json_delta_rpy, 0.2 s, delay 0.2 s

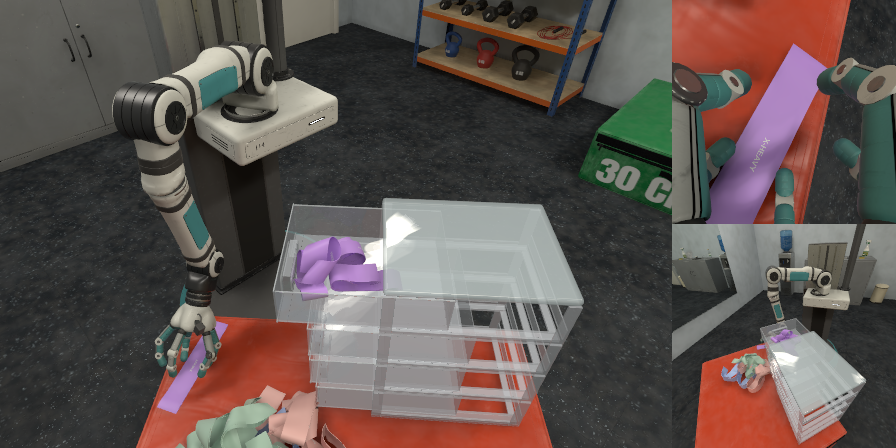R 292 -416 491, 32 -56 -76, -94 -26 -20, 90, tips 0 -52 147, 50 -16 147, 31 43 146, -31 43 147, -50 -17 147. Camera 989 -579 1464, -55 52 -65, 69 73 0

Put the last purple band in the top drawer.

{"arm": {"position": {"x": -0.4, "y": 1.6, "z": -1.6}, "grip": 0.48, "thumb": {"thumb_x": 0.0, "thumb_y": 2.8, "thumb_z": 0.0}, "index": {"index_x": -2.5, "index_y": 0.8, "index_z": 0.0}, "middle": {"middle_x": -1.5, "middle_y": -2.1, "middle_z": 0.0}, "ring": {"ring_x": 1.6, "ring_y": -2.1, "ring_z": 0.0}, "little": {"little_x": 2.7, "little_y": 1.0, "little_z": 0.0}}}
